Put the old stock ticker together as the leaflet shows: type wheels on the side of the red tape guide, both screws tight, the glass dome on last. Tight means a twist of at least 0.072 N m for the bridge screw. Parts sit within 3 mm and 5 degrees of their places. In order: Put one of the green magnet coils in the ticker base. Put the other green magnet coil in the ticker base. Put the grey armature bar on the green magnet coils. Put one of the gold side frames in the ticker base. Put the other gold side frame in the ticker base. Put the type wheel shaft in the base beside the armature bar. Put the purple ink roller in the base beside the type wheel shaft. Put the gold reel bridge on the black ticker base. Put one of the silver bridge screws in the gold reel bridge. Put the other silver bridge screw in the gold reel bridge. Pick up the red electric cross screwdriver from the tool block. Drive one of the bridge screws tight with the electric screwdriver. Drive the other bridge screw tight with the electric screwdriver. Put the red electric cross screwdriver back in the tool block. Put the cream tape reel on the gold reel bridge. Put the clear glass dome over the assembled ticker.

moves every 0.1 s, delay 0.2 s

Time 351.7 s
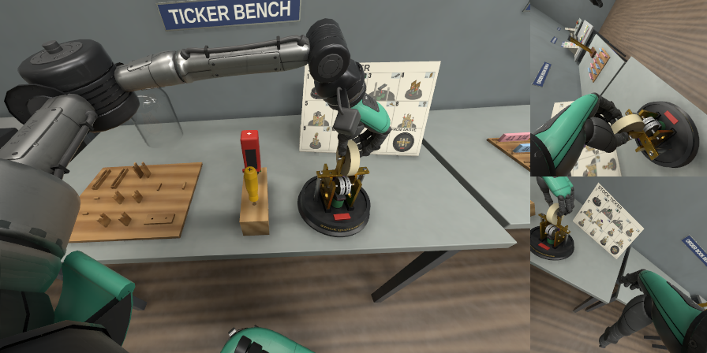C546 R614545273500600500506500600096t515488623i521606624m504606625r487607622l472604602e614554190 L538565332495596526400494503018t515471625i521437625m503439625r488440621l472442609e433521319 E524538

Lt500505499i500496500m500495500r500494500l500492500
Lt500502499i500498500m501496500r500495500l500492500
Ll500494500
Lt500499500
L499492500
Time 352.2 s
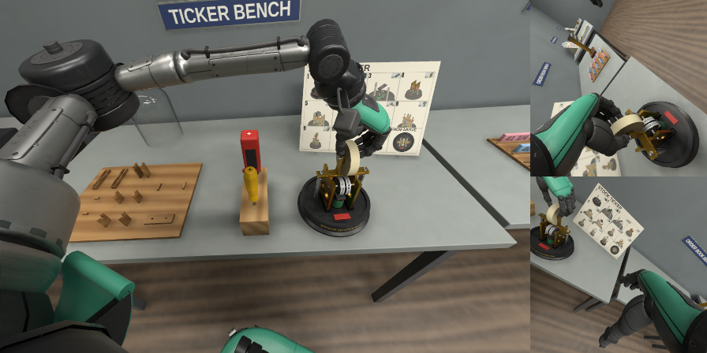C546 R614545273500600500506500600096t515488623i521606624m504606625r487607622l472604602e614554190 L538565332495596526400494503027t515474624i521433625m504433625r487433621l472432609e433521319 E524538

L499481500
L500469500
L500464500e502483497
L500472500e504487498
L500488500e501494499
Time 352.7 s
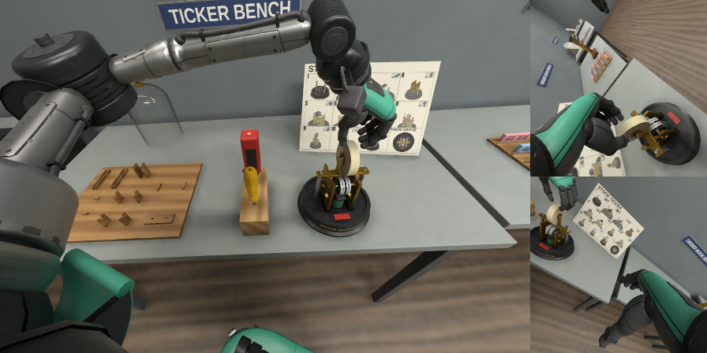C546 R614545273500600500506500600096t515488623i521606624m504606625r487607622l472604602e614554190 L538555332495596526400494503026t515474624i521433625m504433625r487433621l472431609e433517319 E524538

hold
hold
hold
hold
hold
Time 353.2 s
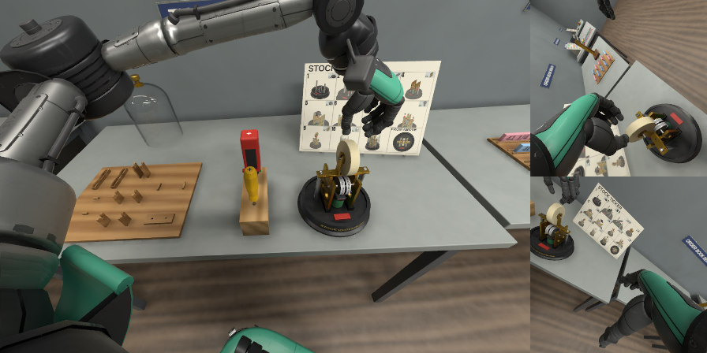C546 R614544273500600500506500600096t515488623i521606624m504606625r487607622l472604602e614554190 L538552332495596526400494503026t515474624i521433625m504433625r487433621l472431609e434516318 E524538

hold
B500502499
B500510497
L499500500 B501523493
B502538489
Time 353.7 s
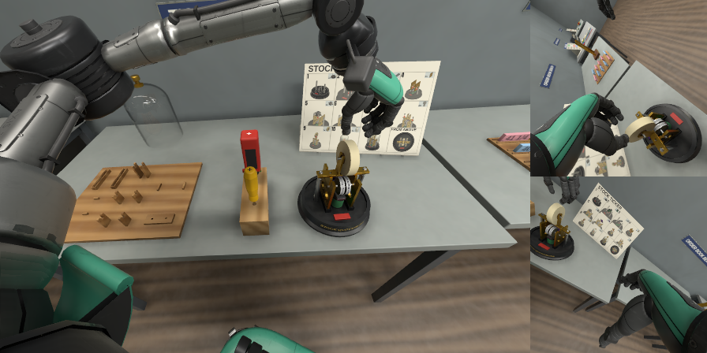C546 R614545273500600500506500600096t515488623i521606624m504606625r487607622l472604602e613554190 L538552332494596526400493503026t515474624i521433625m504433625r487433621l472431609e433516319 E524538

B503550485
B503557483
B504559482
B503556483
B503549485
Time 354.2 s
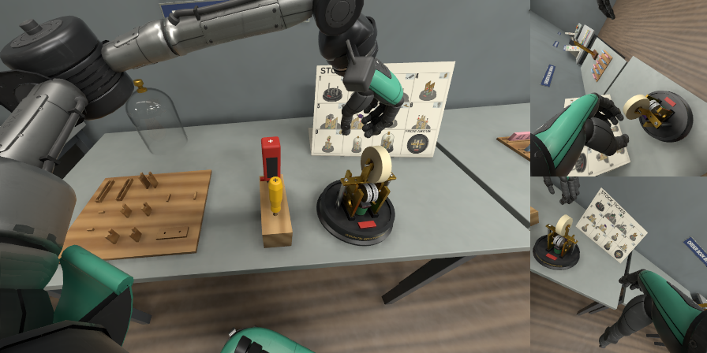C546 R614544273500600500506500600096t515488623i521606624m504606625r487607622l472604602e614554190 L538552332495596526400494503026t515474624i521433625m504433625r487433621l472431609e434516318 E524538

B502538488
B502524492
hold
hold
hold
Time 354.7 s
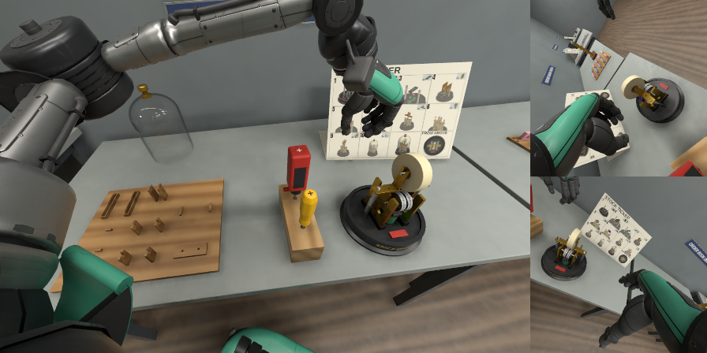C546 R614544273501600499506500600096t515488623i521606624m504606625r487607622l472604602e615554189 L538552332495596526400494503026t515474624i521433625m504433625r487433621l472431609e435516318 E524538

hold
hold
L487498507500496499500t500501500i500498500m500498500r500498500l500498500
L477497512499492499500t500507500i500493500m500492500r500492500l500492500
L465495519499488498500t500508500i500492500m500492500r500491500l500492500
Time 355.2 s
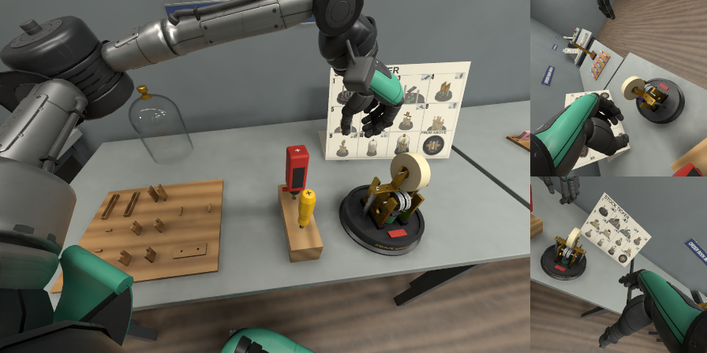C546 R614544273500600500506500600096t515488623i521606624m504606625r487607622l472604602e614554190 L537552332495596526400494501026t515474624i521432625m504433625r487432622l472430609e433516318 E524538

L457495523499486498500r500494500
L451494526499484498500e459502487
L450494527498483498500e461502485
L450494527498483498500e464504484
L450495527498483498500e466506483
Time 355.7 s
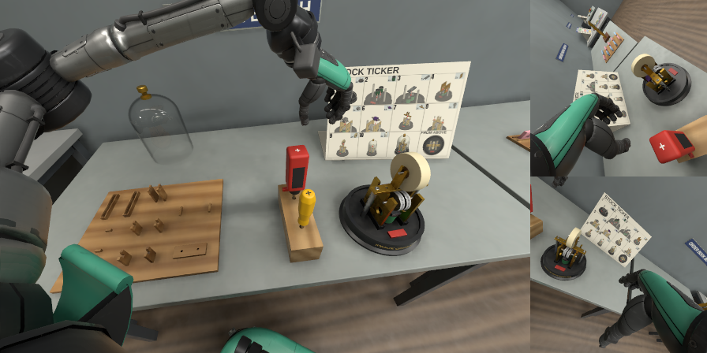C546 R614544273500600500506500600096t515488623i521606624m504606625r487607622l472604602e614554190 L516549344493597522403498477042t515482624i521425625m504425625r487424622l472422609e414517313 E524538

L450495527498483498500e470506483
L450494527498483498500e472506483
L449494528499483498500e475506482
L449494528499483498500e477505482
L450494527499483498500
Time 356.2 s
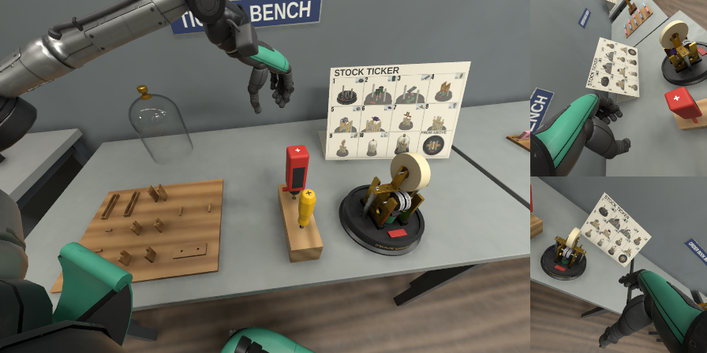C546 R614544273500600500506500600096t515488623i521606624m504606625r487607622l472604602e614554190 L491547357491598517414501449042t515482624i521424625m504425625r487424622l472422609e399521304 E524538

L450494527498483498500
L450495527498483498500
L449495527499483498500
L449495527499483498500
L449494527499483498500
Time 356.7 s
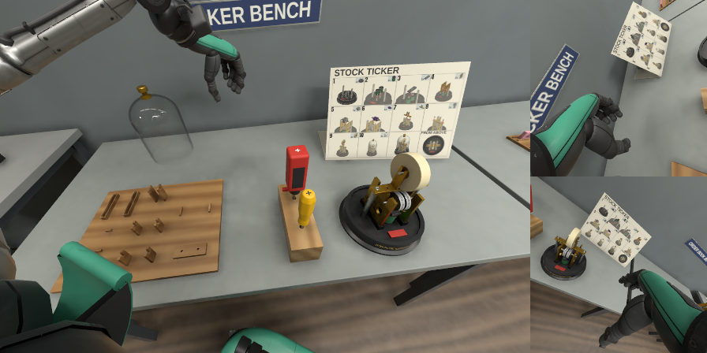C546 R614544273500600500506500600096t515488623i521606624m504606625r487607622l472604602e614554190 L466544371492599511432503426042t515482624i521424625m504425625r487424622l472422609e391523297 E524538

L450494527499483497500
L450495527499483498500
L450495527498483498500
L450494527499483498500e502497500
L449494527499482498500e503495502
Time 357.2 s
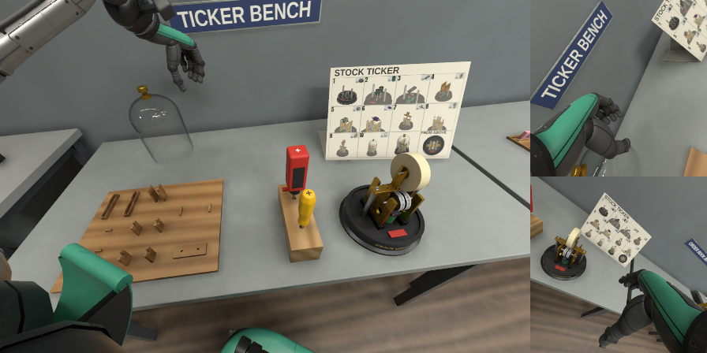C546 R614544273500600500506500600096t515488623i521606624m504606625r487607622l472604602e614554190 L440542385494600506457503410042t515482624i521424625m504425625r487424622l472422609e388525295 E524538

L449495527499482498500e505495504
L450496527499483498500e509495508
L450496528499483498500e511494510
L450497528499483498500e514492512
L450500527499483498500
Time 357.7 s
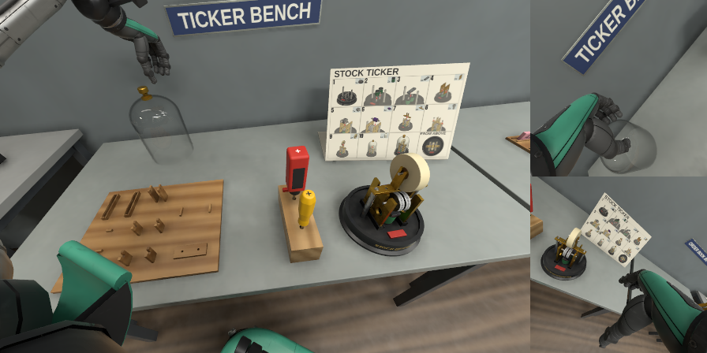C546 R614545273500600500506500600096t515488623i521606624m504606625r487607622l472604602e614554190 L415540398497600502486501401042t515482624i521424625m504425625r487424622l472422609e391522298 E524538

L454506524500485498500
L461513521500487499500
L475516514500491500500
L489516507
L497511503
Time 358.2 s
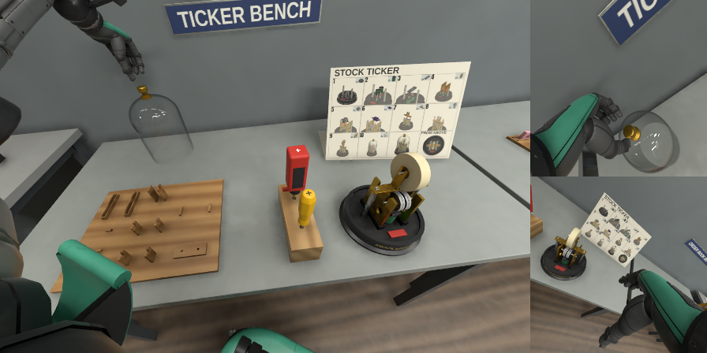C546 R614544273500600500506500600096t515488623i521606624m504606625r487607622l472604602e614554190 L394544409501600499510499401042t515482624i521424625m504425625r487424622l472422609e400520305 E524538

L499506501
hold
L501500500500499500500
hold
hold
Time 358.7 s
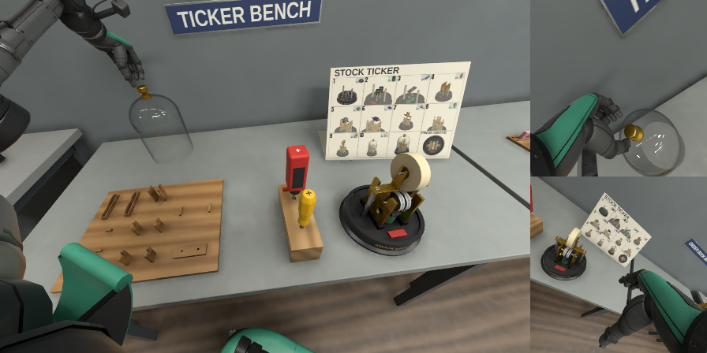C546 R614544273500600500506500600096t515488623i521606624m504606625r487607622l472604602e614554190 L393547410500600500511500401042t515482624i521424625m504425625r487424622l472422609e399521305 E524538

L500500500
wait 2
L503504497500501500500
L506509495501501500500
L506515495
L505517496
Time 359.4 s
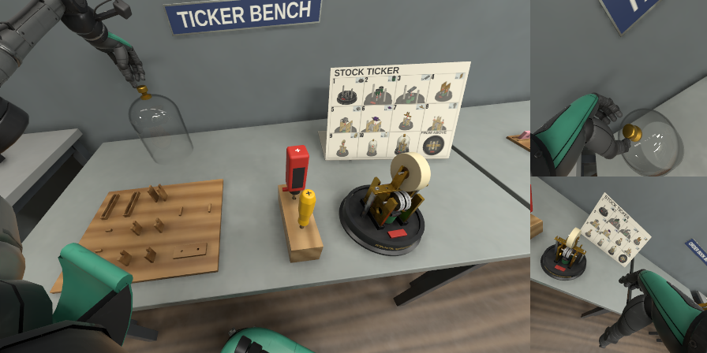C546 R614544273500600500506500600096t515488623i521606624m504606625r487607622l472604602e614554190 L395549409500600500511500401042t515482624i521424625m504425625r487424622l472422609e397522303 E524538

L503516498
L501512499
hold
hold
L500500500
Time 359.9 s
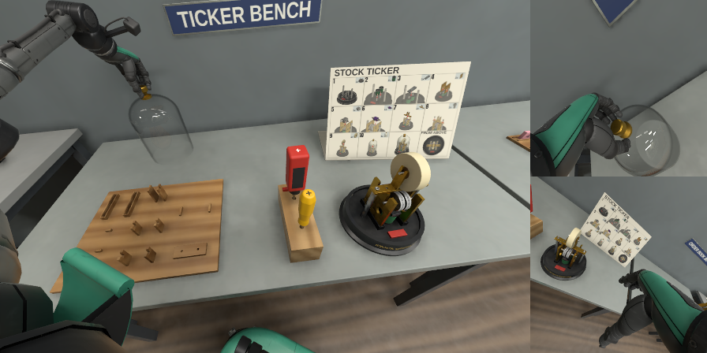C546 R614544273500600500506500600096t515488623i521606624m504606625r487607622l472604602e614554190 L396555408500600500511500401042t515482624i521424625m504425625r487424622l472422609e394525301 E524538

Lt500494500i500504500m500505500r500505500l501505500
hold
Lt500494500i500504500m500505500r500505500l500504500
Lt500495500i500504500m500505500r500505500l500504500
Lt500496500i500504500m500505500r500505500l500504500
Lt500496500i500504500m500505500r500505500l500505500
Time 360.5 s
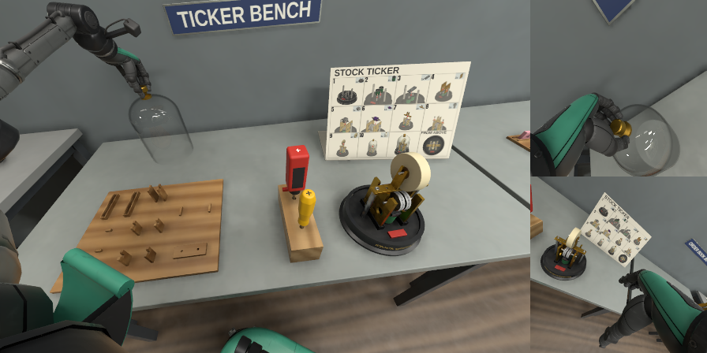C546 R614544273500600500506500600096t515488623i521606624m504606625r487607622l472604602e614554190 L396556408500600500511500401029t515475625i521430625m504431625r487430622l472428609e394525301 E524538

Lt500495500i500504500m500505500r500505500l500505500
Lt500501500i500504500m500505500r500505500l500505500
Lt500501500i500504501m500501500r500505500l500506500
Li500504500r500505500l500506500
Lt501490498i500502499m500503499r500503500l500503500
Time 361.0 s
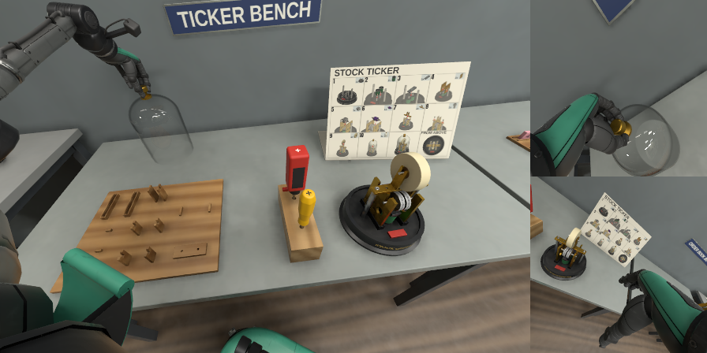C546 R614544273500600500506500600096t515488623i521606624m504606625r487607622l472604602e614554190 L396556408500600500511500401023t515473625i521435626m504437626r487439622l472436609e394525301 E524538

Lt502482495i500506497m500505498r500501500
Lm500505498
Lt501486496
Lt501486496i499507498m500505498
hold
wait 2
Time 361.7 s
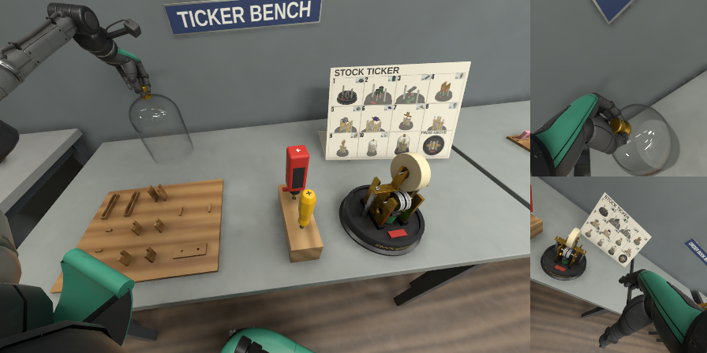C546 R614544273500600500506500600096t515488623i521606624m504606625r487607622l472604602e614554190 L396556408500600500511500401017t515469624i521436625m504439625r487441622l472439609e394525301 E524538

Lt500486496m501504499
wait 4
L500498500
hold
hold
L500497499
L500497499499501501500
hold
L501497499500500500500t500484495i500509497
Lt500482494i500510497
Lt501480493i499511496m500505498
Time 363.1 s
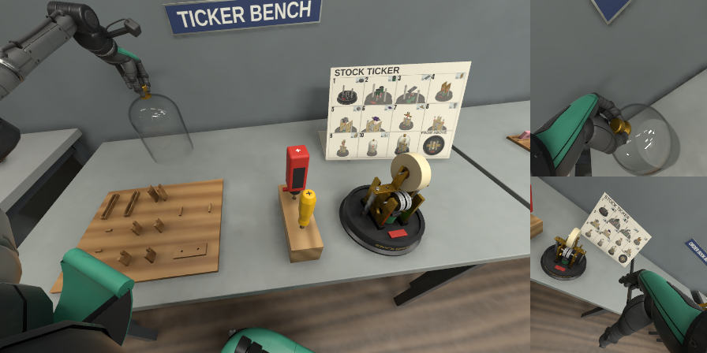C546 R614544273500600500506500600096t515488623i521606624m504606625r487607622l472604602e614554190 L396556408499600499510500401017t515469624i521436625m504439625r487441622l472439609e395525301 E524538

Li499511497
hold
hold
L502485499
L507472499500501500500
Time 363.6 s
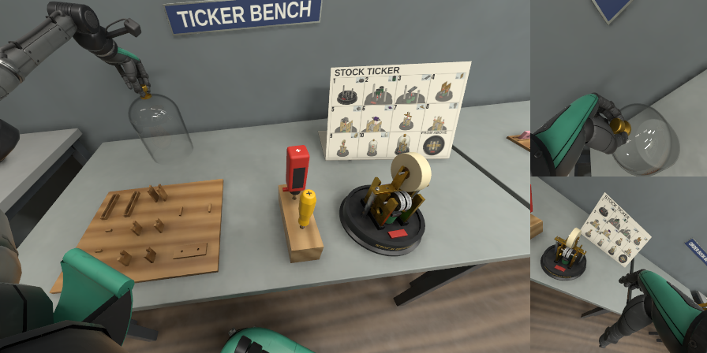C546 R614544273500600500506500600096t515488623i521606624m504606625r487607622l472604602e614554190 L396556408500600500511500401016t515469624i521436625m504439625r487441622l472439609e395525301 E524538

L520462498500502500500
Re500500501 L534459496500503500500e509485505
L546462495500504500500e510487505
L551467495500504500500e512486506
L554475495500505500500
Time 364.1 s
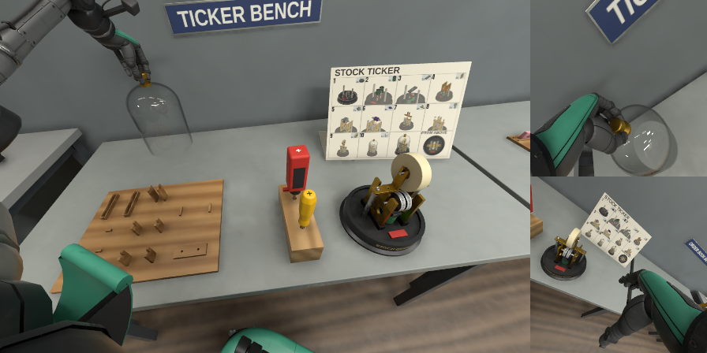C546 R614544273500600500506500600096t515488623i521606624m504606625r487607622l472604602e614554190 L405542407500600500508500400016t515469624i521436625m504438625r487441622l472439609e398520303 E524538

L554477495500505500500
L555478494500505500500
L555478494500504500500
L555479494500505500500
L555479494500505500500
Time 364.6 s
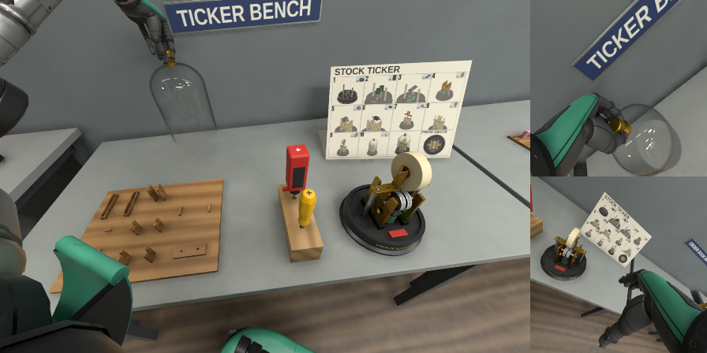C546 R614544273500600500506500600096t515488623i521606624m504606625r487607622l472604602e614554190 L432531405500600500500500400016t514468624i521436625m504438625r487441622l472439609e406515307 E524538

L555480493500505500500e524486508
L555480491500505500500
L554480488500505500500
L554480485500504499500
L552480482500504499500
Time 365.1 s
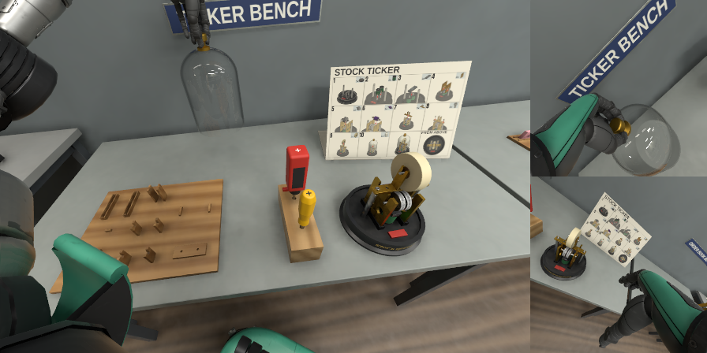C546 R614544273500600500506500600096t515488623i521606624m504606625r487607622l472604602e614554190 L459523402499600500491500400016t515468624i521436625m504438625r487441622l472439609e418509312 E524538

L551480478500504500500e522487502
L549481474500504500500e520487501
L548482471500504500500e518488499
L546483468500504500500e517490499
L545483465500504500500e516489498
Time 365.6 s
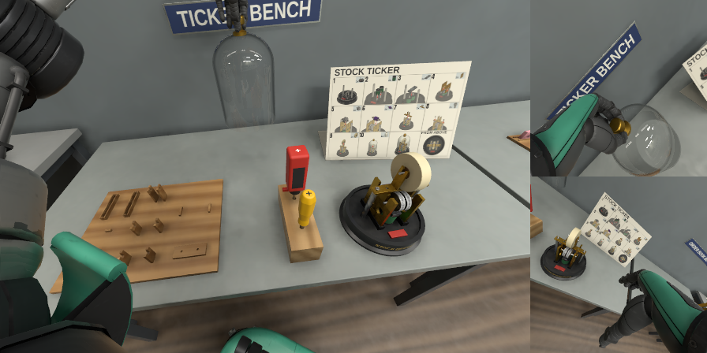C546 R614544273500600500506500600096t515488623i521606624m504606625r487607622l472604602e614554190 L485515392500600500485500401016t515468624i521436625m504438625r487441622l472439609e428504313 E524538

L544484463500503500500e515490497
L542484461500503500500e518489498
L542485461500504500500e519489497
L541484461500504499500e520488496
L541485461499503500500e523488494
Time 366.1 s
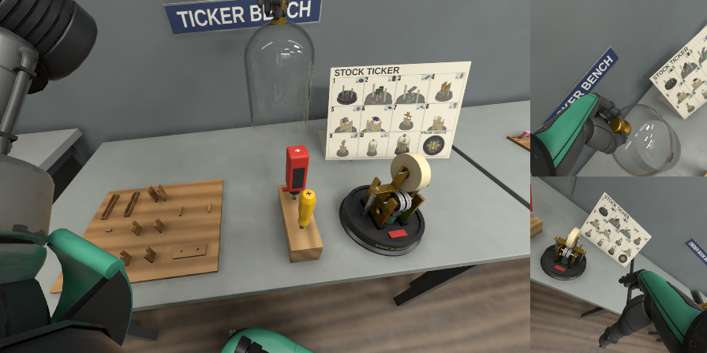C546 R614545273500600500506500600096t515488623i521606624m504606625r487607622l472604602e614554190 L507508374499600500479500402016t515468624i521436625m504438625r487441622l472439609e436499313 E524538

L541484461499503500500e528488494
L542485461500503500500e530488493
L542484461500504500500t502482494e530487490
L541485461500503500500e531487488
L541484461500503500500e534488486
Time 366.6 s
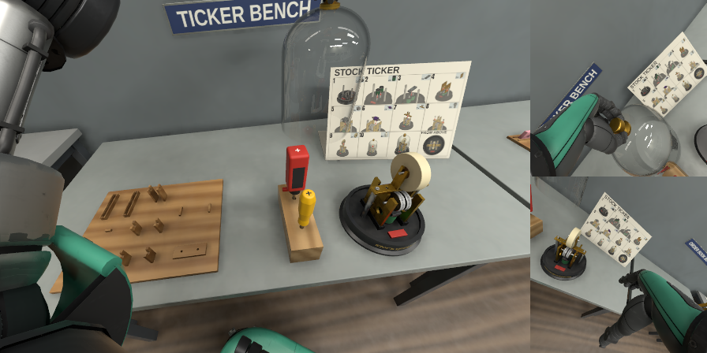C546 R614544273500600500506500600096t515488623i521606624m504606625r487607622l472604602e614554190 L528502355500600500473500404016t515468624i521436625m504438625r487441622l472439609e450493309 E524538

L541485461500503500500e534488483
L541485461500504500500e535488480
L541486462500504500500e536490478
L541486461500503499500e538492476
L539489463500503499500e535491472
